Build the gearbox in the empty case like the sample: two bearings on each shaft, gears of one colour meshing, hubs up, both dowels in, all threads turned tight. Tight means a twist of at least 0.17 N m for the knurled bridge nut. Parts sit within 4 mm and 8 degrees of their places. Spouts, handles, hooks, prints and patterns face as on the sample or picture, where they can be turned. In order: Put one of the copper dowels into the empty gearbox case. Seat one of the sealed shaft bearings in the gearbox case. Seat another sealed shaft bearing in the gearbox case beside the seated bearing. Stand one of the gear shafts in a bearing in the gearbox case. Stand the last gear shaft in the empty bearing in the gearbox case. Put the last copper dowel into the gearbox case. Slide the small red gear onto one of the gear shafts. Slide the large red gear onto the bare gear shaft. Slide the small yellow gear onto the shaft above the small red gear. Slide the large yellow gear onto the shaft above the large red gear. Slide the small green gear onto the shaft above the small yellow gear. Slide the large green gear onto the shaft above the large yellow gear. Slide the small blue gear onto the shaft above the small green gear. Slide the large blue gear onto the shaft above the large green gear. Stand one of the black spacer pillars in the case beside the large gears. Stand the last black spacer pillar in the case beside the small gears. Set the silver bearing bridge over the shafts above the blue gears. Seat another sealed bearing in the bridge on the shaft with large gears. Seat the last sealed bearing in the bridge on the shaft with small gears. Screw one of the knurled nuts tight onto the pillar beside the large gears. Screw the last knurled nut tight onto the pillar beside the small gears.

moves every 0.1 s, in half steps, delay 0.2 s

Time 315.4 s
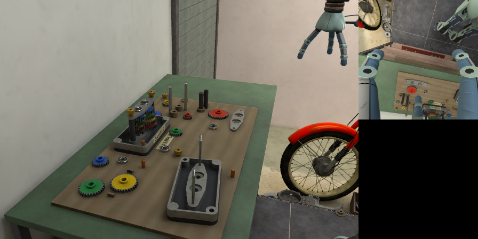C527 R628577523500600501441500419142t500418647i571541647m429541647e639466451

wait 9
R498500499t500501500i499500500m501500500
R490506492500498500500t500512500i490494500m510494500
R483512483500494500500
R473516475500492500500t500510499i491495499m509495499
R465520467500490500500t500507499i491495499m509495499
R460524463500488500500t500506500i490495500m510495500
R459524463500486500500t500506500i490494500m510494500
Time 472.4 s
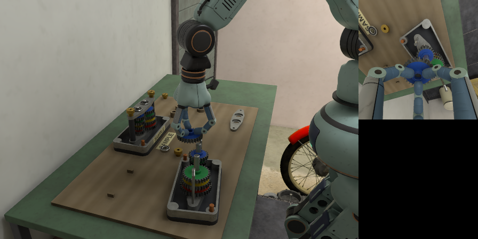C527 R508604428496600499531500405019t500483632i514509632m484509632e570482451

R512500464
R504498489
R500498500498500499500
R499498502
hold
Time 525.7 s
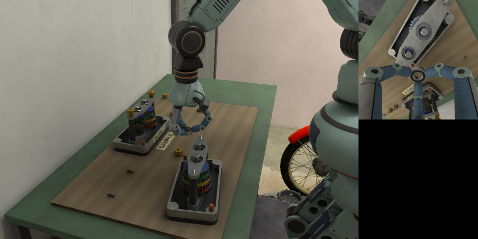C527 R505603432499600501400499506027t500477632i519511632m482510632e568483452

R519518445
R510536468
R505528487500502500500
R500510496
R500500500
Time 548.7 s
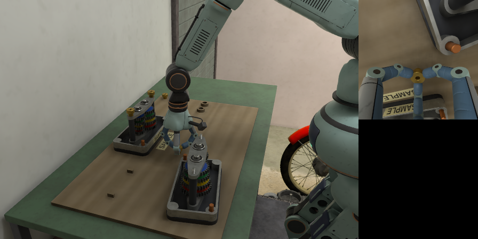C527 R498637469499600500409499458021t500481631i516509631m484509631e550504470

R507424443500476500500t500506496i491495494m509495494
R510428429500470500500t500507496i489494493m511494493
R511432421500468500500t500508495i488494492m512493492
R512440419501466498500
R511446416501464498500
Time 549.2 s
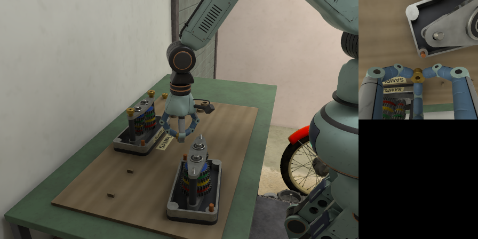C527 R500618453498600500421499438021t500481632i516509632m484509631e560491461

R509450416500464500500
R511454416498466499500
R513458417499466497500
R511462416501464498500
R509466416500464500500
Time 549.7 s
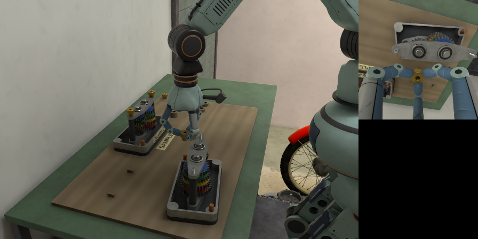C527 R504603427499600500450500414021t500481632i516509632m484509631e567485451

R510474418498466499500
R511486421498468499500
R510502429500470500500
R507522449500478500500
R503536471500488500500
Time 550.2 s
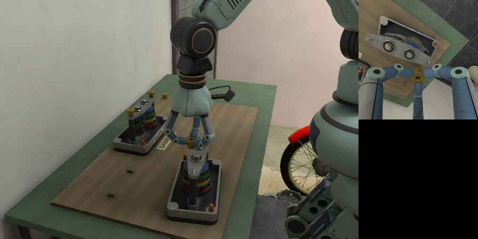C527 R507599407499600500476500403021t500481632i516509632m484509631e569485441

R501526487
R501510496498498499500t500505497i492496495m508496495
hold
hold
R500512500
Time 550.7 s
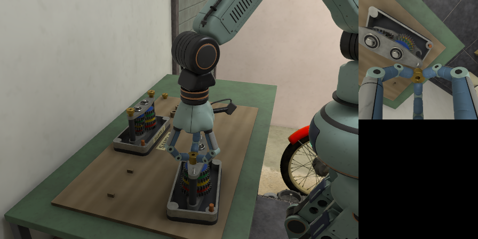C527 R507604403499600500482500402021t500481632i516509632m484509632e567488438

R500524500501498496500
R500524500
R498518499
R500516500
R500516500
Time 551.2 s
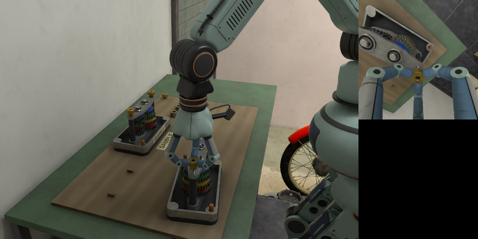C527 R507609403501600501483501402021t500481632i516509632m484509632e565491437

R500510500m509495494
Rt500507497i490495494m509495494
Rt500508496i489494493m511494493
R500506500502500501500i488494493
hold
hold
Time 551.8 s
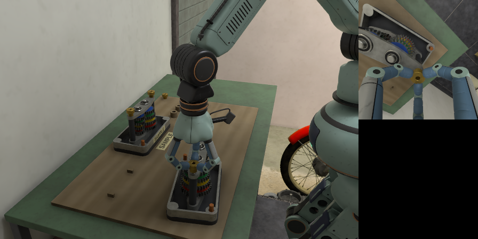C527 R507610403500600501483501402021t500481631i516508631m484509631e565492437

R499506502497500501500
R499506502497500503500
hold
hold
R499506502500512500500
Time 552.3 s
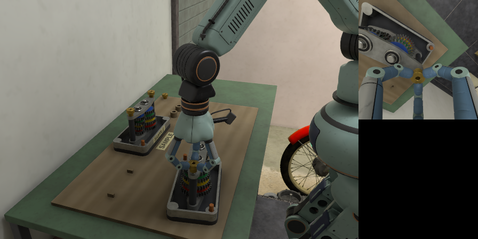C527 R507610403499600500483499402021t500481631i516509631m484509631e565491437

R499506502500528500500
R499506502500560500500
R499506502500592500500
R499506502500606500500
R499506502498608499500
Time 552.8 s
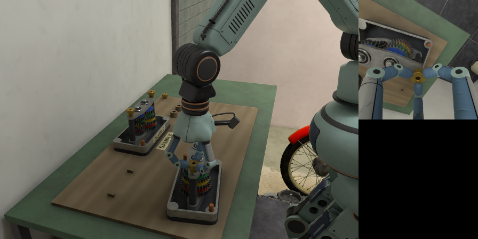C527 R507610403499600500435499424021t500481631i516509631m485509631e565491437

R499506502498610499500
R499506502500612500500
R500506500500610500500
R500506500500608500500
R500506500500608500500
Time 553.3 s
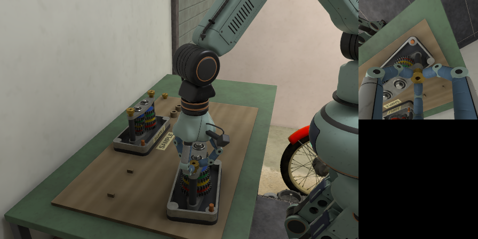C527 R507610403499600500400499507021t500481631i516509631m484509631e565491437

R500506500499608502500
R500506500499610502500
R500506500500610500500
R500506500500612500500
R500506500500608500500
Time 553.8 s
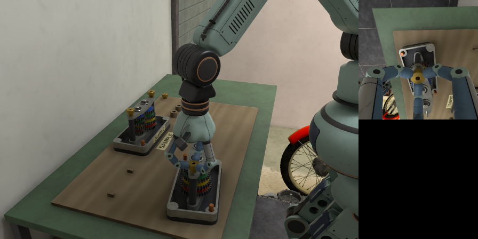C527 R507610403499600500454499589021t500481631i516509631m484509631e565491437

R500504500500608500500
R500504500500610500500
R500504500499610502500
R500504500499602502500
R500504500500564500500
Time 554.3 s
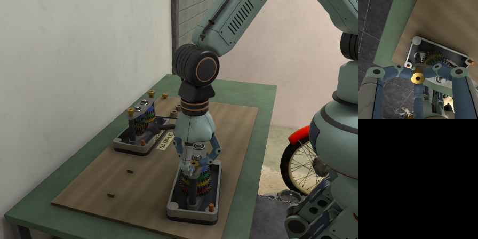C527 R507610404499600500560501580021t500481631i516509631m484509631e565491437

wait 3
Rt500504498i494497497m506496497
Rt500501500i499500500m501500500
R500506500500498500500t500498500i502501500m498501500
R500506500500492500500t500495500i504502500m497502500
R500504500500480500500t500496500
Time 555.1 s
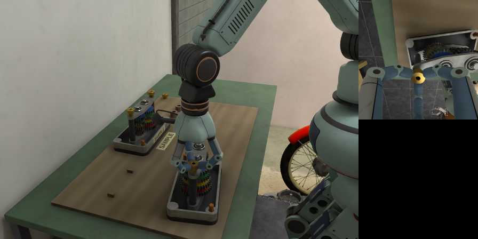C527 R507610404499600500573501568023t500480631i517509632m483510631e565491437

R500502500500464500500i502501500m498501500
R500500500501434498500i502501500
R500500500501406498500t500499501i501501501m498501501
R500500500500394500500i501501501
R500500500500392500500
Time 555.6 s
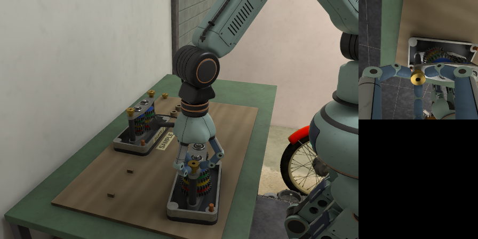C527 R507611404499600500531500595030t500476631i520511632m481511631e565492437

R500500500500392500500
R500500500500394500500
R500500500501394498500
R500500500503392499500
R500500500500392500500
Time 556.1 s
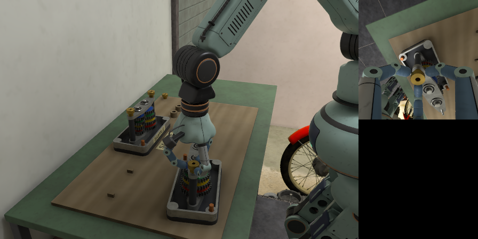C527 R507611404499600500444499583032t500476632i521512633m480512632e565492437

R501500498500394500500
R500500500500392500500
R500500500501392498500
R500500500501392498500
R500500500500392500500
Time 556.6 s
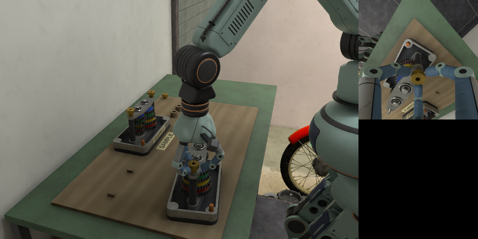C527 R507611403499600500400499495032t500476632i521512633m480512632e565492437

R500500500502392501500
R500500500502392501500
R500500500500392500500
R500500500501392498500
R500500500501392498500
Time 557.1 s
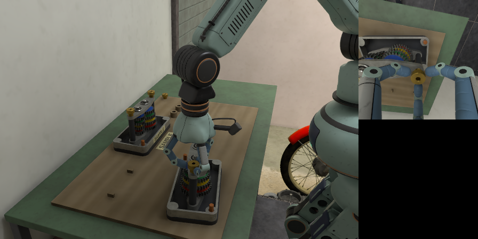C527 R507611403499600500453499412032t500476632i521512633m480512632e565491437

R500500500500394500500
R500500500500394500500
R502500501502392501500
R500500500502394501500
R500500500500394500500
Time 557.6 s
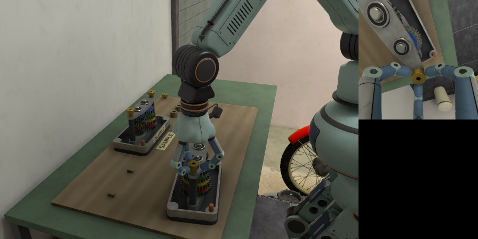C527 R507611403499600500551500414032t500476632i521512633m480512632e565492437

R500500500501392498500
R500500500500392500500
R500500500500392500500
R500500500502402501500
R500500500500438500500
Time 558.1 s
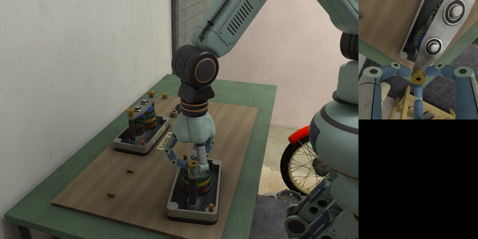C527 R507611403499600500600501499032t500476632i521512633m480512632e565492437

R500500500500478500500
hold
hold
Rt500505500i496498500m504498500
hold
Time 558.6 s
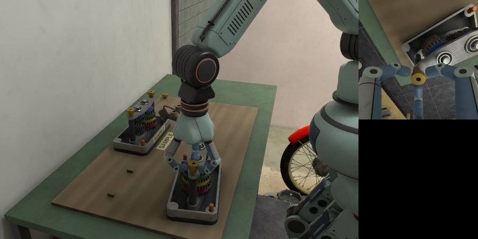C527 R507611403499600500593501536032t500476632i521512633m480512632e565492437

R500500500500504500500t500505500i496498500
R500500500500508500500t500503500i496498500m499500500
R500500500500520500500t500500501i499500500m499500500
R500500500500536500500t500501498i495497497m505497497
R500502500500566500500t500505496i491495494m510494495
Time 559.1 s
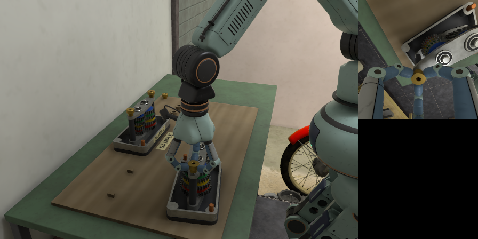C527 R507611403499600500596501528024t500481633i517510633m481511632e565492437

R500502500500594500500t500503498i494497496m506496497
R500500500497606501500t500503498i493497496m506496497
R500498500497608501500t500504498i492496495m507496496
R500498500500608500500t500505497i491495494m508495495
R500500500500610500500t500507496i490495493m510495494
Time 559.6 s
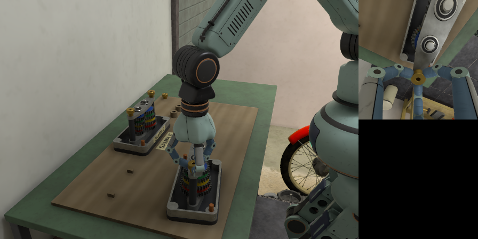C527 R507611403499600499585501448021t500481632i516508632m483509632e565491437

R500500500500608500500i488494492m511494493
R500498500500608500500t500508496
R500498500500608500500
R500498500497606501500
R500498500497606501500t500507495m511494493
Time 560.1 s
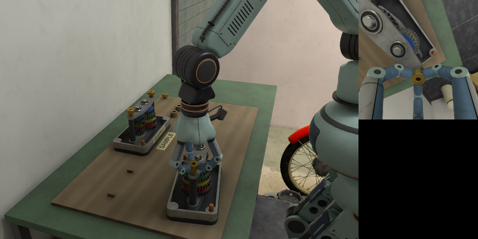C527 R507611403499600500499500400020t500482631i516508632m484509631e565492437

R500498500500608500500
R500498500500608500500
R500498500500608500500
R500498500497608501500
R500498500499608502500
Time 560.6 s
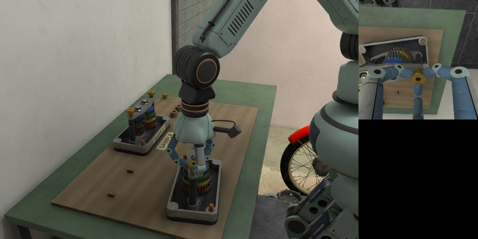C527 R507611404499600500414499449020t500482631i516508632m484509631e565492437

R500498500500608500500
R500498500498606499500
R500498500499606502500
R500498500499606502500
R500498500500608500500
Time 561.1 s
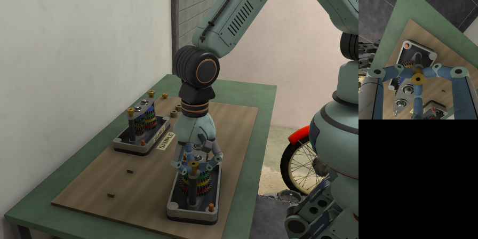C527 R507611404499600500411499546020t500482631i516508632m484509631e565492437

R500498500498608499500
R500498500499608502500
R500498500500608500500
R498498499500606500500
R498498499499608502500
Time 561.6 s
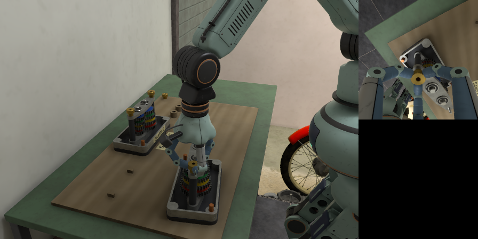C527 R507611403499600500494499600020t500482631i516508632m484509631e565492437

R500498500499608502500
R500496500500600500500
R500496500500562500500
hold
Rt500506497i489495493m508495495
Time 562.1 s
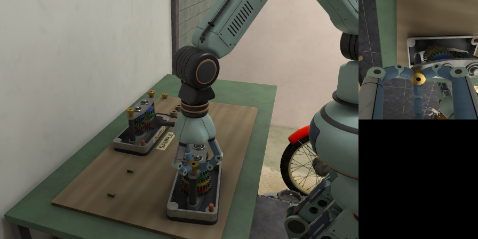C527 R507611403499600501573500569020t500482631i516508632m484509631e565492437

R500498500500500500500t500504498i491496495m506496496
hold
Rt500503498i493497496m505497497
R500498500t500501499i498499499m502499499
R500498500500498500500t500499500i501500500m499500500
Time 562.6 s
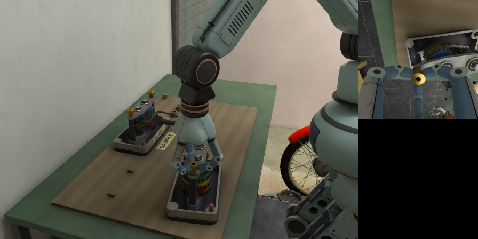C527 R507611403499600501574500568021t500481632i516508632m483509632e565492437

R500498500500496500500t500497500i503501500m498501500
R500498500500494500500t500496500i503502500m497502500
R500500500500480500500i503502499
R500502500500462500500
R500502500500434500500t500499500m499501500
R500500500501406498500i501501500m499501500
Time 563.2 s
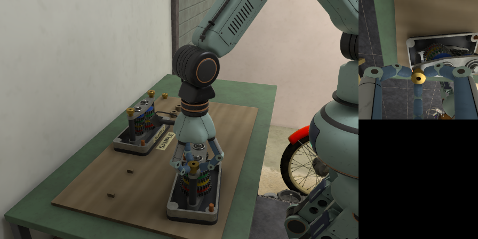C527 R507611403499600500565500576029t500477632i520510632m480511632e565492437

R500500500501394498500t500499501
R500500500500394500500i500501501
R500500500500394500500
R500500500500392500500
R500500500500390500500
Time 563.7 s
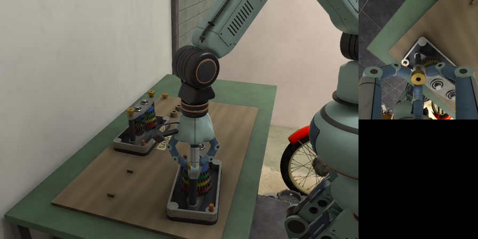C527 R507611403499600500481499598032t500476633i521512632m479512632e565492437

R499500502500392500500
R499500502503394499500
R500500500503392499500
R501500498500392500500
R500500500500394500500
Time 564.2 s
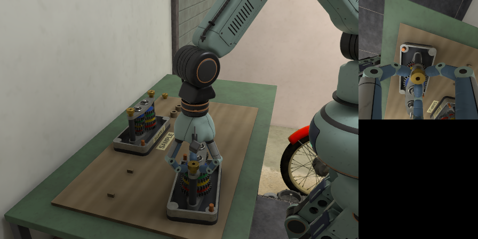C527 R507611404499600501406498534032t500476633i521512633m479512632e565492437

R500500500501394498500
R500500500501392498500
R500500500500392500500
R500500500500394500500
R500500500502392501500
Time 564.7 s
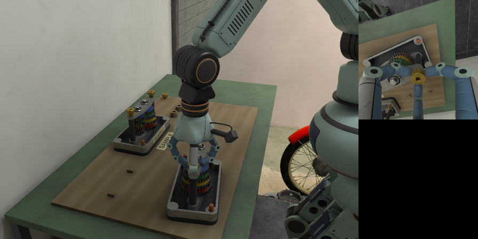C527 R507611403499600500422499438032t500476633i521512633m479512632e565491437

R500500500502392501500
R500500500501392498500
R500500500501392498500
R500500500500392500500
R500498500500392500500
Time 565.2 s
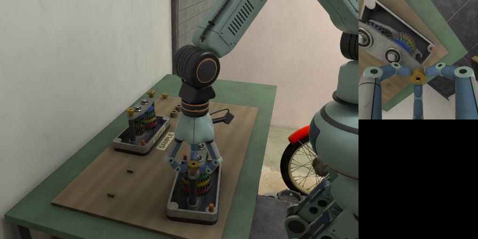C527 R507611403499600500523500403032t500476633i521512633m479512632e565492437

R500500500502392501500
R500500500502394501500
R500500500500394500500
R500500500500392500500
R500500500501392498500
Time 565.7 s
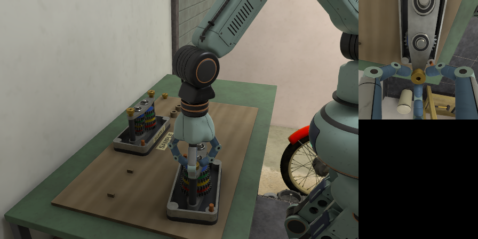C527 R507611403499600500591501459032t500476633i521512633m479512632e565492437

R500500500503400499500
R500500500500438500500
R500500500499478502500
hold
hold
